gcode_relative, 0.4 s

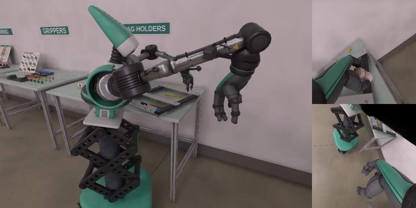R 472 -525 305, 7 -34 -94, -16 92 -35, 44, tips 15 17 124, 24 76 125, 6 77 126, -10 40 66, -22 39 60. L 520 244 143, 0 0 -100, -50 -87 0, 23, tips 15 -26 124, 24 -64 125, 6 -65 125, -10 -43 56, -22 -42 51. Base. Camera 254 -985 545, 2 92 -38, 100 -3 -2

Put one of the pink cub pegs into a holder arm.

T1 G91 G1 X0.1 Y0.4 Z0.0
T2 G91 G1 X0.1 Y0.0 Z-0.5 A0.0 B0.0 C0.0 S8.8
M100 (base) -8.1 -32.2 3.8
